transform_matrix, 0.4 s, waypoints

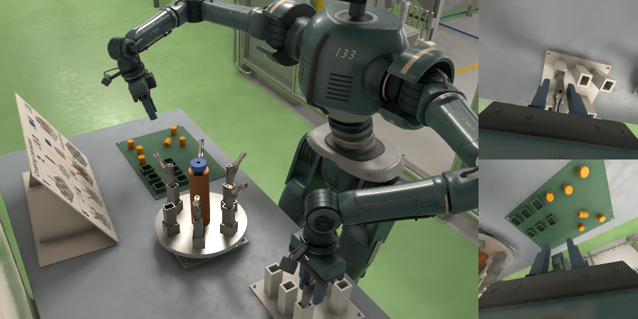R 387 -404 183, -26 14 -96, -45 -89 -1, 32. L 432 319 121, 1 0 -100, -11 -99 0, 34. Base. Camera 945 751 895, -50 -65 -57, -80 60 1
right matrix: 0.856 -0.449 -0.258 0.387 -0.427 -0.894 0.137 -0.404 -0.292 -0.007 -0.956 0.183; gripper: 0.032
left matrix: 0.994 -0.112 0.007 0.432 -0.112 -0.994 -0.001 0.319 0.007 0.000 -1.000 0.121; gripper: 0.034
base: 0.000 0.000 0.000

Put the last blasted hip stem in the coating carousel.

right matrix: 0.855 -0.449 -0.259 0.387 -0.427 -0.894 0.137 -0.404 -0.293 -0.007 -0.956 0.183
left matrix: 0.994 -0.112 0.006 0.432 -0.112 -0.994 -0.001 0.319 0.007 0.000 -1.000 0.121; gripper: 0.000
